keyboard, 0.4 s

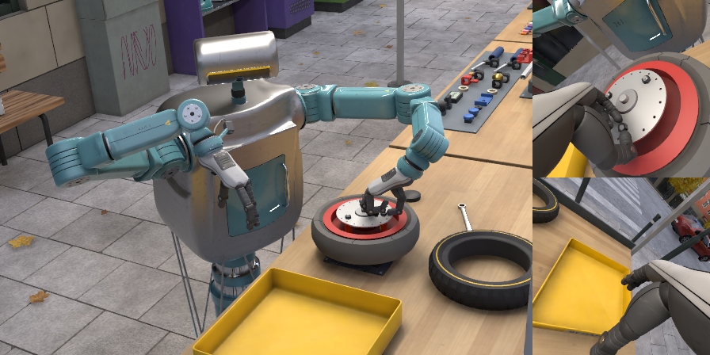R -120 754 1384, 0 100 0, 61 0 -79, 96, tips 15 -12 123, 21 106 124, 4 106 125. L 215 904 1583, -1 100 0, 100 1 -1, 8, tips 17 -30 107, 18 -64 108, 6 -43 74. Base. Camera 1020, -3 44 90, 100 8 0

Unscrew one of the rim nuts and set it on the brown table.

L> a2 w2 e51
